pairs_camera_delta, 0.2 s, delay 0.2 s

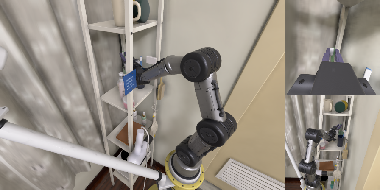R -108 -230 727, -46 -65 60, 89 -34 30, 17. Camera 778, -1 -79 -61

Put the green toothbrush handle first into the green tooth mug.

position x=-6 y=+20 z=+9 rotation rx=+1.9 ry=-0.6 rz=-2.4 grip=-3
